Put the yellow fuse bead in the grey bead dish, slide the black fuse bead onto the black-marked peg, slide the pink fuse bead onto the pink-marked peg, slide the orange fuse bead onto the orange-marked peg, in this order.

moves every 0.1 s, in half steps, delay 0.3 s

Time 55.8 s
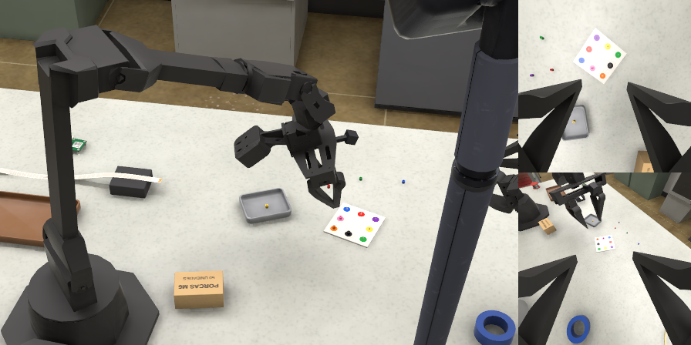C541 R568695468435556552562500578066 L522719489529596502504500400063

L467462486
hold
L490478497
hold
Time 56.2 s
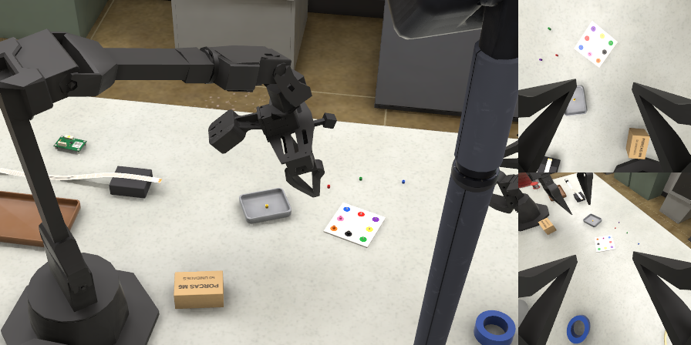C541 R568695468435556552562500578066 L514711485530596502504501400066

hold
hold
hold
hold
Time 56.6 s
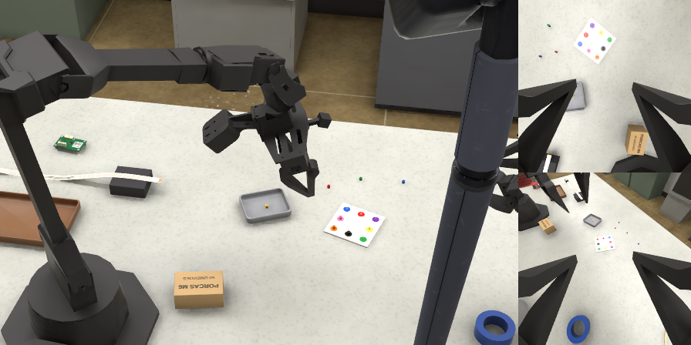C541 R568695468435556552562500578066 L513711485529596502504501400066

hold
hold
hold
hold
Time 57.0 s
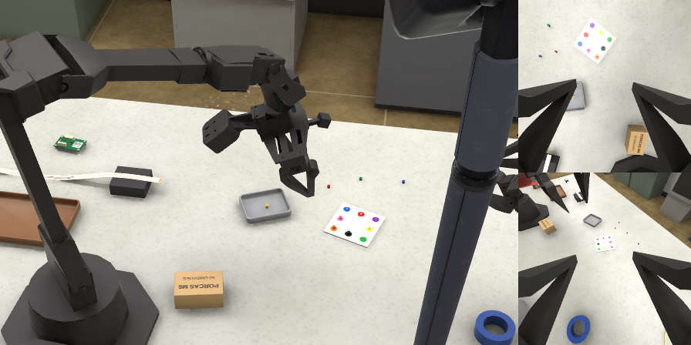C541 R568695468435556552562500578066 L513711485529596502504501400066

hold
hold
hold
hold
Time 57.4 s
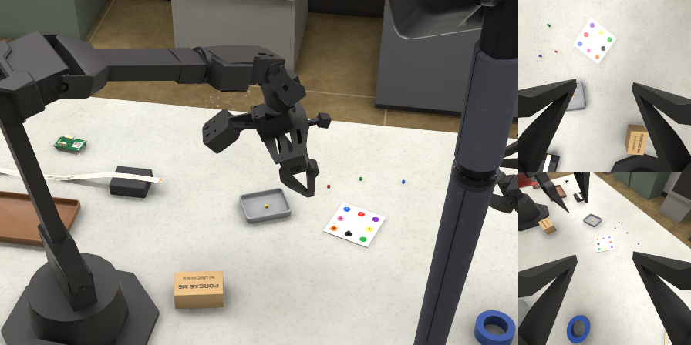C541 R568695468435556552562500578066 L513711485529596502504501400066

done
